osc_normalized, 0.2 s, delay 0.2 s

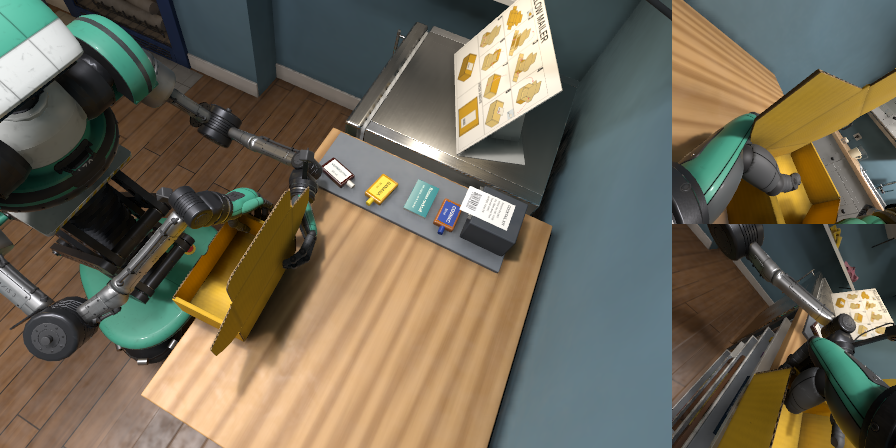R 475 101 888, 25 0 -97, -2 100 0, 4, tips 15 30 123, 21 48 125, 5 49 125, -12 58 120, -28 84 109. L 580 50 941, -27 -96 -7, -96 26 13, 55, tips 15 -12 124, 21 -81 126, 4 -82 125, -13 -82 122, -27 -84 109. Base. Camera 815 -237 1724, -17 45 -87, 88 46 6

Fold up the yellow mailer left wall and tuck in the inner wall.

[0.000, 0.000, -0.006, 0.000, 0.000, 0.000, 1.00, -0.011, -0.073, 0.038, 0.006, 0.055, 0.034, -0.001, 0.025, 0.013, 0.000, 0.000, 0.000, 0.000, -0.007, 0.000, 0.001, -0.004, -0.048, 0.000, 0.000, 0.000, -0.14, 0.000, 0.000, 0.000, 0.000, 0.000, 0.000, 0.000, 0.000, 0.000, 0.000, 0.000, 0.000, 0.000, 0.000, 0.000, 0.000, 0.000, 0.000]
